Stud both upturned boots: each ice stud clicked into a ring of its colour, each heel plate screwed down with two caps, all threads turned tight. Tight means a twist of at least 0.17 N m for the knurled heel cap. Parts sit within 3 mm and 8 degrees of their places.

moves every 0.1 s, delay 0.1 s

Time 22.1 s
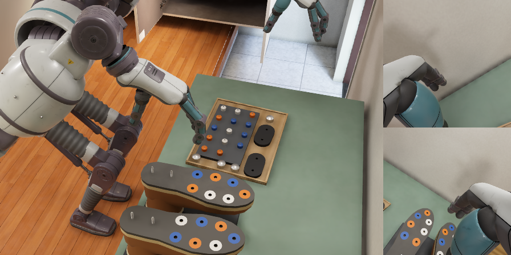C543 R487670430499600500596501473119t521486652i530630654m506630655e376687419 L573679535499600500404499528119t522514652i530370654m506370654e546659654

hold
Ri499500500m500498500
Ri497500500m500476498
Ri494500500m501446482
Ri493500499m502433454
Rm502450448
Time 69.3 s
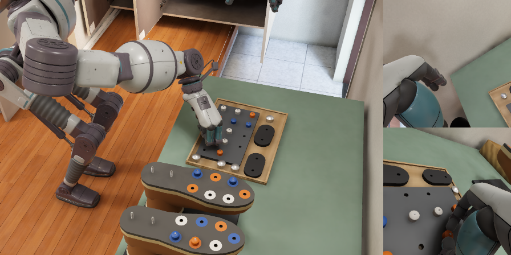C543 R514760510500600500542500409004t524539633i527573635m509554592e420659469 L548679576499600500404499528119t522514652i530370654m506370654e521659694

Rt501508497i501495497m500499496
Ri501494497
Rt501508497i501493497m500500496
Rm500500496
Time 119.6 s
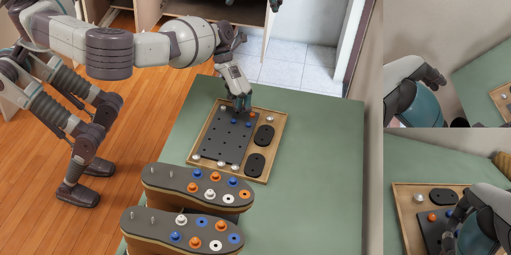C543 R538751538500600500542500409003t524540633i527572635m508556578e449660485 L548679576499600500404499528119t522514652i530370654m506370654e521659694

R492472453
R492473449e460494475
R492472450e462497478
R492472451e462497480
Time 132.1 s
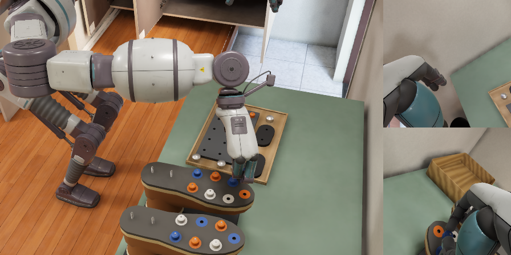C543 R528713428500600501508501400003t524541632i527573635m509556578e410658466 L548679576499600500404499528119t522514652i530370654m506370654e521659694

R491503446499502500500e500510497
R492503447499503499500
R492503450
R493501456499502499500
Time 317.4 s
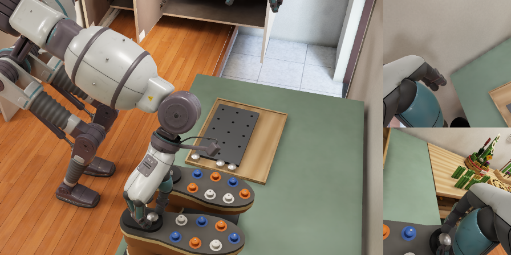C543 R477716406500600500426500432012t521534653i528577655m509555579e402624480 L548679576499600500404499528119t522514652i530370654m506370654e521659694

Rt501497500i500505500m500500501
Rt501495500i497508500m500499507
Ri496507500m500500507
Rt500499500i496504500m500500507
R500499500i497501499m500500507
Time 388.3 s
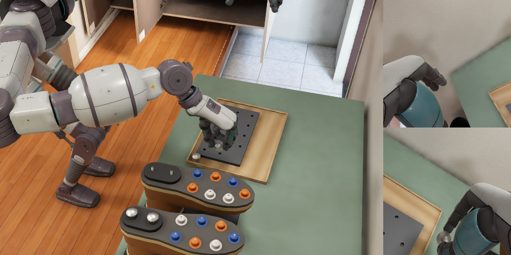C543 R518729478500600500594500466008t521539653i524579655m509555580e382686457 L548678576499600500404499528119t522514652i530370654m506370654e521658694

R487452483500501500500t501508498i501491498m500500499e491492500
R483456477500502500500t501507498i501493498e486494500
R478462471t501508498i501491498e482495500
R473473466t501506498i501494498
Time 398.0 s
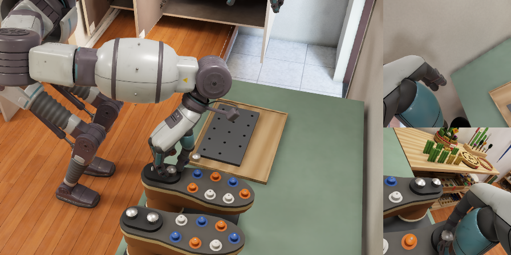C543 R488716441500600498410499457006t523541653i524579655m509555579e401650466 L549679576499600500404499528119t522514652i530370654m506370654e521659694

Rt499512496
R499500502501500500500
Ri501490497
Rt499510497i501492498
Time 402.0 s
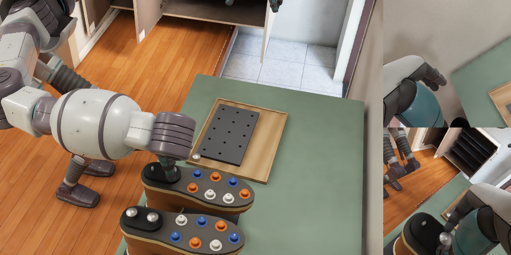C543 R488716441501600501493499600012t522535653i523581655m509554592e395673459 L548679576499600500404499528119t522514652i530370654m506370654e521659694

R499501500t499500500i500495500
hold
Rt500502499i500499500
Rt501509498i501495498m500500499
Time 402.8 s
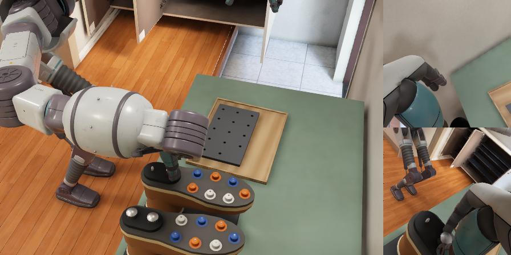C543 R488716441500600500486500599008t521537653i524576654m509554589e397672460 L548679576499600500404499528119t522514652i530370654m506370654e521659694

R500500501500502500500m500500496
R500500500500513500500m500500496
R500500500500527500500
R500500499500540499500m500500496
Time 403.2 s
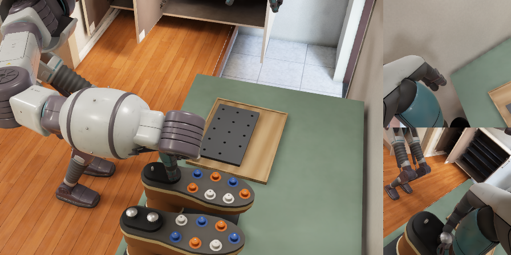C543 R488716441499600500505500600008t521537653i525576654m509554584e392674459 L548679576499600500404499528119t522514652i530370654m506370654e521659694

R500500499500548499500
R499500499501552499500t503517496m500500496
R500500499501552498500
R500500498501550498500m500501498
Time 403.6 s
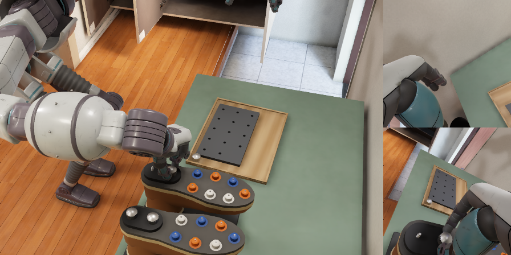C543 R488716441498600500569501572008t521537653i525577654m509554580e372681457 L548679576499600500404499528119t522514652i530370654m506370654e521659694

R499500498500548498500
R499500499500546498500
R500500499500545498500
R500500499500544499500
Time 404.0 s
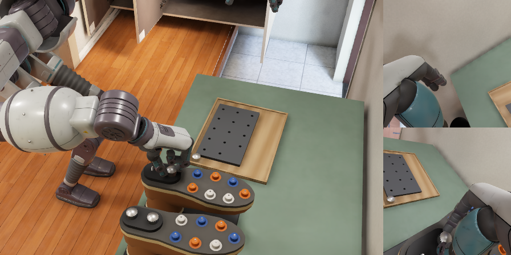C543 R488716441499600501599501512008t522538653i525577655m509555579e356687458 L548679576499600500404499528119t522514652i530370654m506370654e521659694

R499500499500543499500
R499500499499543499500
R499500499499543499500
R499500499500544499500
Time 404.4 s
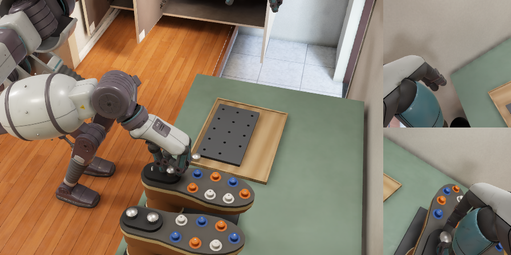C543 R487716440500600500587500451008t523538653i525577655m509555579e353688459 L548679576499600500404499528119t522514652i530370654m506370654e521659694

R499500499500547500500
R500500499500550500500
R500500499500551501500
R499500499500551501500
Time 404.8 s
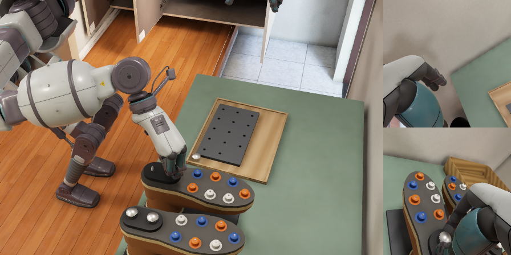C543 R487716440501600501535501406008t523537654i525577654m509555579e364685457 L548679576499600500404499528119t522514652i530370654m506370654e521659694

R499500500500551501500e548484499
R500501500500550501500e550479502
R500500500500541502500e541473504
R500500500500527502500e527471505
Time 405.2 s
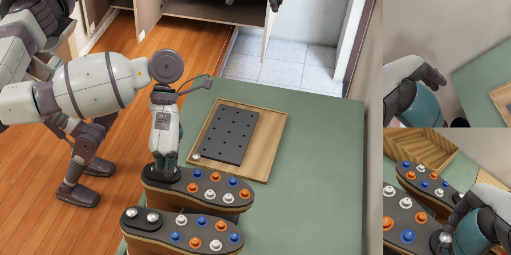C543 R487716441502600500467501406009t523537654i525576654m509555579e382677457 L548679576499600500404499528119t522514652i530370654m506370654e521660694

R499500499500517502500e515471505
R498500499500514501500e512474505
R499500499500514501500e512474506
R499500499501514501500e511477506
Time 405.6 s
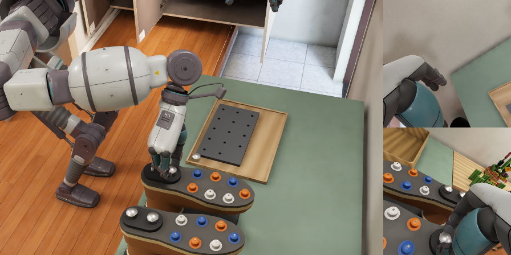C543 R487716441501600499446500416009t522537654i525576654m509555579e387666459 L548679576499600500404499528119t522514652i530370654m506370654e521659694

R499500499501514501500e512477507
R499500500501516500500e514476508
R500501499501520500500e518476509
R500501499501515500500
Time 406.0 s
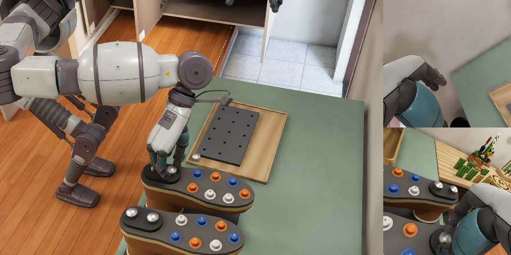C543 R487716441501600500427500431009t522536654i525576654m509555579e393657462 L548678576499600500404499528119t522514652i530370654m506370654e521659694

R500501499500507501500
R499501499t504517495i501486496m500501500
R499501499501500500500
hold
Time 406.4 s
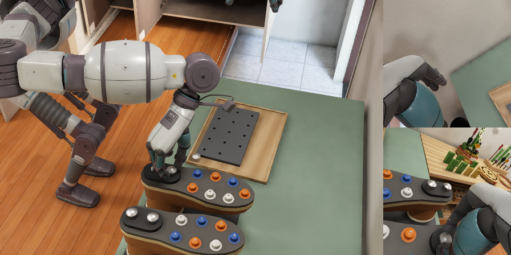C543 R487716441500600499423500436009t523536654i524575654m509556579e395655463 L548679576499600500404499528119t522514652i530370654m506370654e521659694

Rt502512497i501492498
R500500499t500503499i501498499
Rt499500500i500501500
R500500499t499500500
R500500499501495500500t499500500i500501500
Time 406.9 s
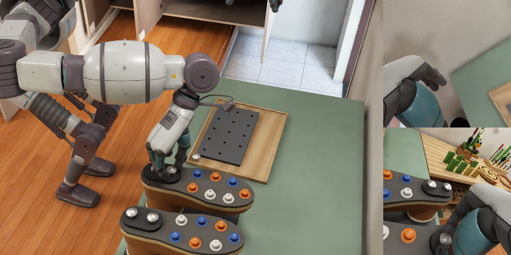C543 R487716441500600499423500436012t522534654i524576654m509556579e395655463 L548679576499600500404499528119t522514652i530370654m506370654e521659694

R500499500501483500500i500502500e486514494
R500499500500470500500t500497500i500504500e475529489
R499500499500459500500t500496499i499506500m500500502e464543486
R500500499500452500500t500498499m500498509e457549487
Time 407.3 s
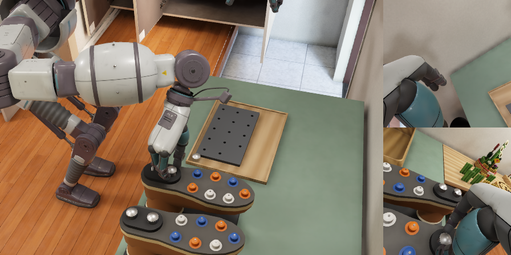C543 R487716441500600500454500411016t522532654i524580654m509556579e386666459 L548679576499600500404499528119t522514652i530370654m506370654e521659694

R499499498500449499500m500498509e453549490
R499498499500448499500t500501500m500498509
R500498499500448499500m500499505
R501499500500448499500m500500503
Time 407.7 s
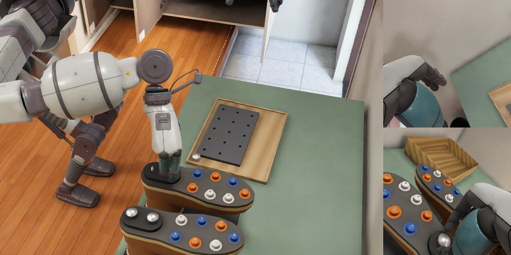C543 R487715440499600500526501403017t522531653i523583655m509553590e367681457 L548679576499600500404499528119t522514652i530370654m506370654e521659694

R501499499500449498500t500501500m500501503
R501500499500450498500
R501500500501453498500
R501500500501456499500
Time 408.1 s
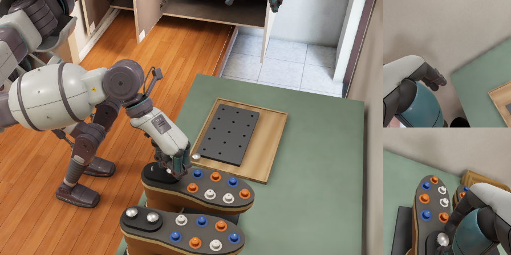C543 R487715440499600499583501444016t522532653i523583655m509554592e354687459 L548679576499600500404499528119t522514652i530370654m506370654e521659694

R501500500501457499500
R502500501501456499500
R502500501502456499500
R502500501502457499500
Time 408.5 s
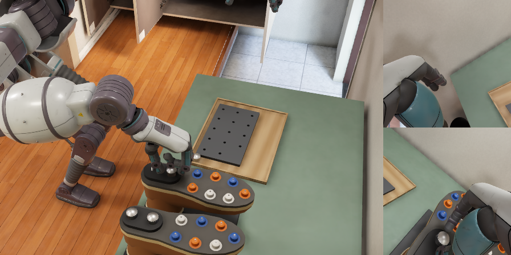C543 R488715440499600499600501504016t522532653i523583655m509554592e355687459 L548679576499600500404499528119t522514652i530370654m506370654e521659694

R501500501501457500500
R502500501501455500500e534485497 Le499500500
R502500502501452500500
R502499502500450500500
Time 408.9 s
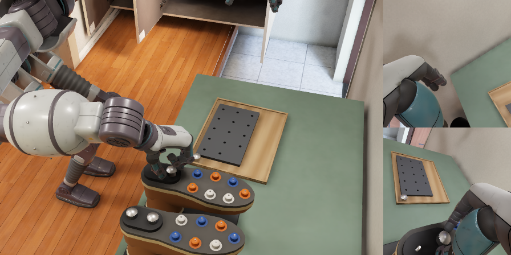C543 R488715440500600499577500564016t522532653i523583655m509554592e368682457 L548679576499600500404499528119t522514652i530370654m506370654e521659694

R501502502500449501500e555483501
R501502502500448502500
R501500502500448502500t500501500e557483507
R502501502500454502500t500505500i500497500
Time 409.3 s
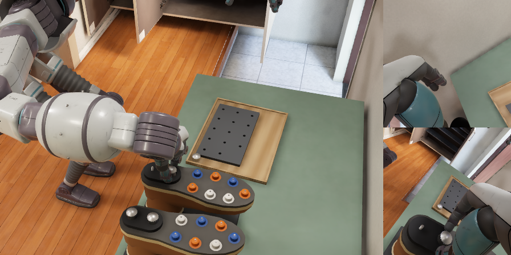C543 R488716441501600500513500599016t522532653i523583655m509554592e389676458 L548679576499600500404499528119t522514652i530370654m506370654e521659694

R501500502500462502500i500496500
R500501501500476501500t499505500
R501501501500490501500t499504500i500496500
Rt499499500i500496500
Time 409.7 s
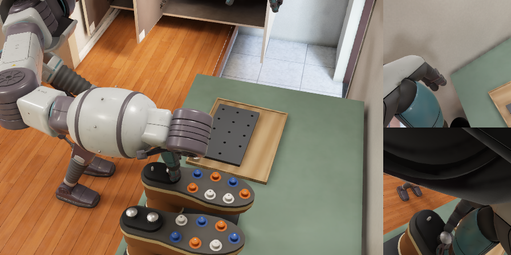C543 R488716441501600500476500597010t521537653i523580655m509554592e400675460 L548679576499600500404499528119t522514652i530370654m506370654e521659694

Ri500496500
Rt500503499i500499499
Rt501510498i501493498m500500498
Rt502516496i502488496m500499496
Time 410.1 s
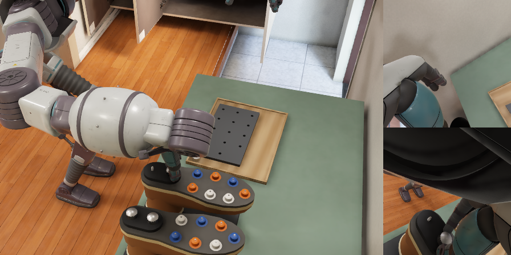C543 R488716441500600500476500597009t521537653i524577654m509554592e400674460 L548679576499600500404499528119t522514652i530370654m506370654e521659694

R500500500t502518495i503485495
R500500500500505500500t501516495m500500496
R500500500500517500500i502486496m500500496
R500499499500531500500m500500496e472504495
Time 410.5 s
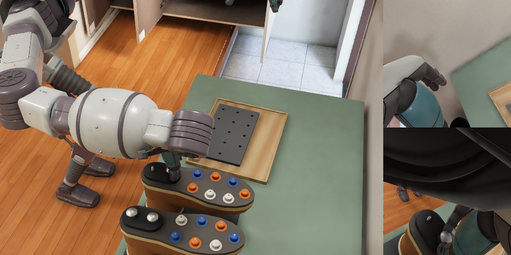C543 R488716441499600500486500599006t521538653i525576654m509554587e398675459 L548679576499600500404499528119t522514652i530370654m506370654e521659694

R500499499500542499500t502516496m500500496
R500499499500549499500e447509494
R500499498500552498500t503516496m500500496
R500500498501552498500
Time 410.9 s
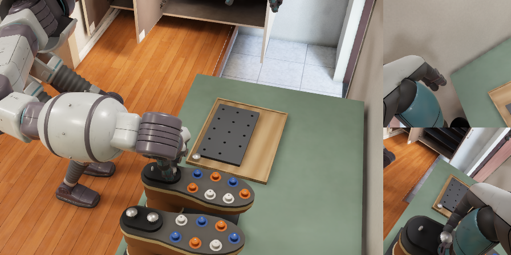C543 R488716441498600499551502586006t520539653i524577654m509554583e379678457 L548678576499600500404499528119t522514652i530370654m506370654e521659694

R500500498501550498500m500501497
R500499498500549498500
R500499498499546498500
R500499498499544498500m500501498
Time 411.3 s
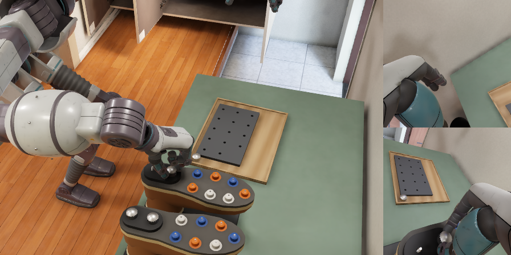C543 R488717440498600500595501532007t521539653i524577654m509555580e360686458 L548679576499600500404499528119t522514652i530370654m506370654e521659694

R500499498500543499500
R500499498500543499500
R500499499500543499500
R499499499499543499500
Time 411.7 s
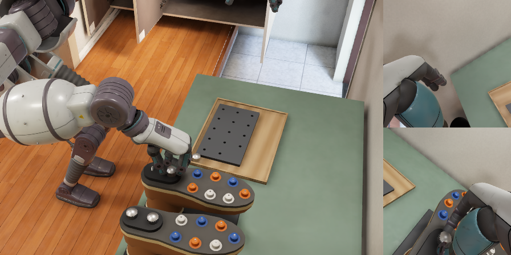C543 R488717440499600501595501470008t522538653i524576654m509556578e353689459 L548679576499600500404499528119t522514652i530370654m506370654e521659694

R500499498499543500500
R500499498500546500500
R500500499500548500500
R499500499499550501500
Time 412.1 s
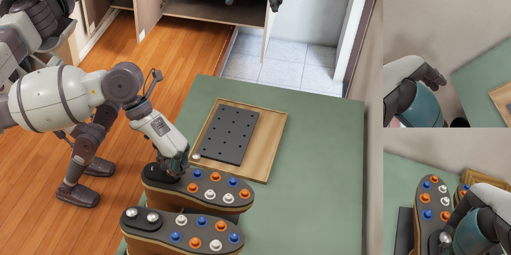C543 R487717440501600502557501418008t521538653i524575654m509556578e358687458 L548679576499600500404499528119t522514652i530370654m506370654e521659694

R499500499499551501500
R500500499500552501500e549483498 Le500501500
R499500499500551502500
R499499499499539503500e542483502
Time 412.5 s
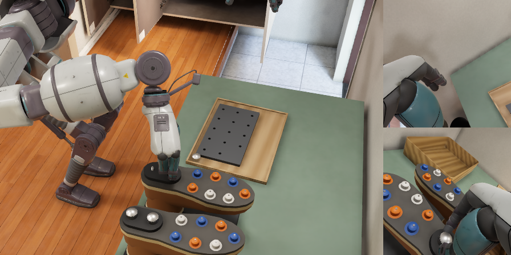C543 R487716440502600501487501401008t520537653i524575654m509556578e376681457 L548679576499600500404499528119t522514652i530370654m506370654e521659694

R500499499499525503500t505518495i502489496
R499500500500517502500e516482503
R499500500500515501500e512474504
R499499499500516501500e512468506
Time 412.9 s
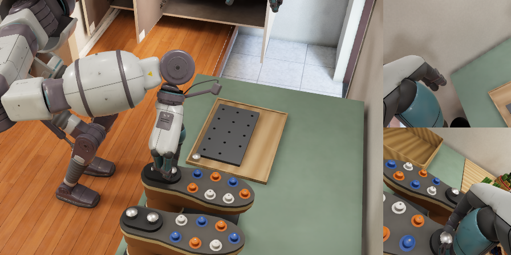C543 R487717441502600500458501409008t519538653i524575654m509556578e384674458 L548678576499600500404499528119t522514652i530370654m506370654e521659694

R499499499500516501500e513472506
R499499499501517502500e514473507
R500500499501522501500e520466510
R499499499500527501500e524462513
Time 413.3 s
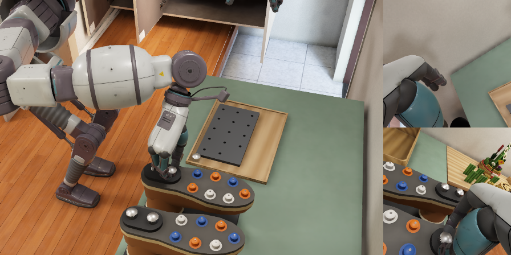C543 R487717441502600500436501423008t519538653i524576654m509556578e390662461 L548679576499600500404499528119t522514652i530370654m506370654e521659694

R499499499500520501500
hold
Rt507518495
hold
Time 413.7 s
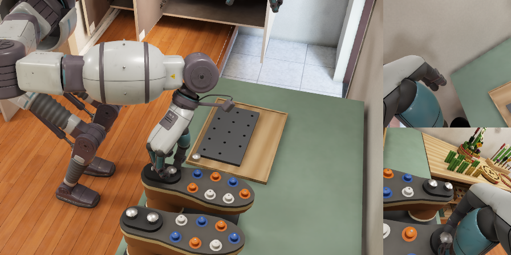C543 R487717441501600499424501435008t519538653i524576654m509556578e394656463 L548679576499600500404499528119t522514652i530370654m506370654e521659694

Rt505514497i501491498
Rt501505499i500497499
Rt499500500i500501500
R500498499t499500500
R500498499501498501500t500500499i500501500
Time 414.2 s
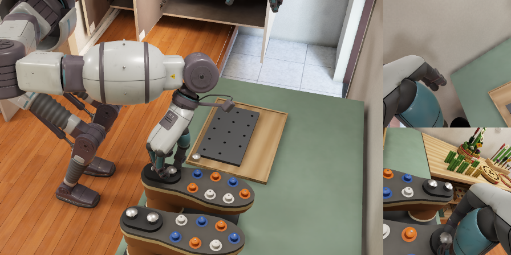C543 R487716441501600499424500435010t519536654i524577654m509556578e394656463 L548679576499600500404499528119t522514652i530370654m506370654e521659694

R499499500501487501500t501500500i500501500e491509496
R499499500500473501500t501498499i500503500e477525490
R499499499500460500500t501497500i500504500e466542486
R499499498500453500500e458550486
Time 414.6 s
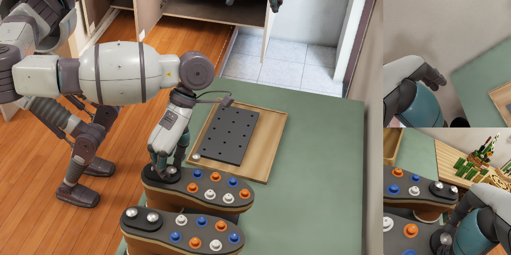C543 R487716441500600500443500418013t519534653i524579654m509556578e387665460 L548679576499600500404499528119t522514652i530370654m506370654e521659694

R499500498500449499500t501498500i499502500m500499504e454548490
R499499498500449499500i499501500m500498508
R499499499500448499500t501500500i499502501m500499510
R500497500500448499500m500500508
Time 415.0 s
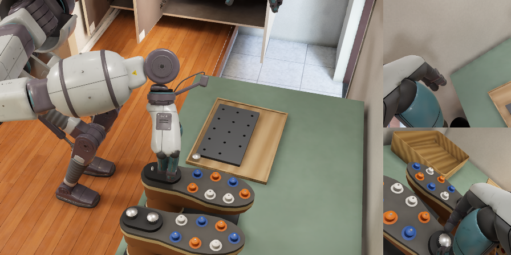C543 R487715440499600501513501401016t520531653i523582654m509554584e368681457 L548679576499600500404499528119t522514652i530370654m506370654e521659694

R500499500500449499500m500500506
R501500500500451499500
R501501500501453499500t501500500m499500503
R501501500501455499500
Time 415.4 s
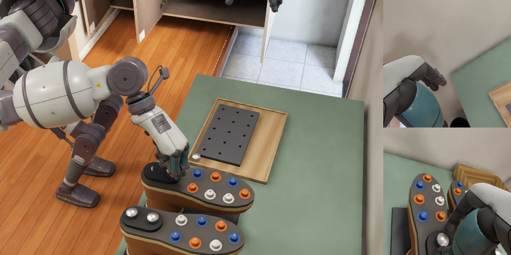C543 R487715440498600499576501435017t521532653i523584655m509554591e355687459 L548679576499600500404499528119t522514652i530370654m506370654e521659694

R501500500501456498500
R501500500501457499500
R501500500501457499500
R502500501501457500500
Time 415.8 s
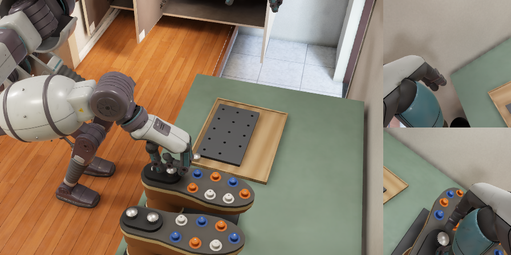C543 R488715440499600499600501492017t521532653i523584655m508554592e355688459 L548679576499600500404499528119t522514652i530370654m506370654e521659694

R502501501501457500500
R502500502501455500500e532484497 Le499500500
R501501502501453501500
R501499501501450501500
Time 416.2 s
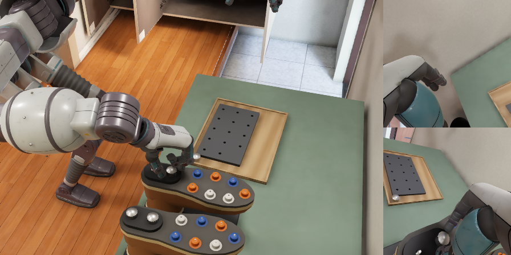C543 R488715440500600499585500553017t521532653i523584655m508554592e367682457 L548679576499600500404499528119t522514652i530370654m506370654e521659694

R501502502501449501500
R502502502500448501500e557483503
R501502502500448502500t500501500i500498500
R501500503500453502500t500504500i500495500
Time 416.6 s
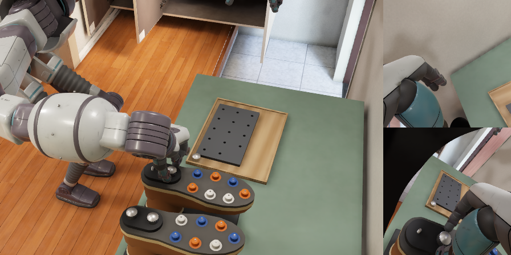C543 R488716440501600499526500596017t521532653i523584655m508554592e388676458 L548679576499600500404499528119t522514652i530370654m506370654e521659694

R501501502500460502500t500505500i500493500e541491508
R500501501500473502500t500505500i501493500
R500501501500487502500t500505500
Rt500501500
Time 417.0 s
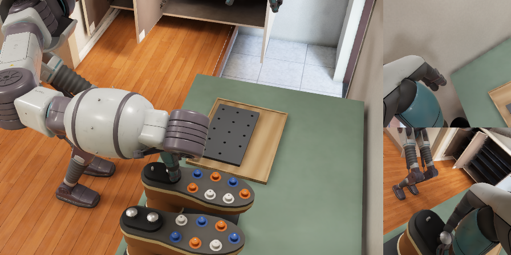C543 R488716441500600500478500598010t521536653i523578656m508554592e399674460 L548679576499600500404499528119t522514652i530370654m506370654e521659694

Rt500507498i501491497m500500499
Rt501513496i502485495m501500496
Rt502517495i503482494
Rm500500496
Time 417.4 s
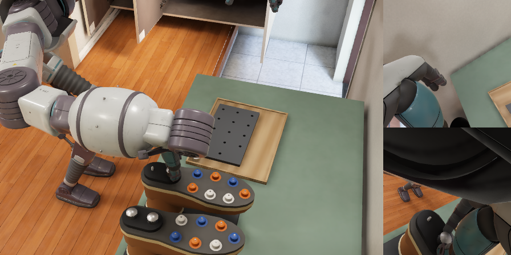C543 R488716441500600500477500597008t521537653i524576655m509554590e400674460 L548679576499600500404499528119t522514652i530370654m506370654e521659694

R500500500500508500500m500500496
R500500499500522500500m500500496
R500500499500535499500m500500496
R500500498500545499500e455508493
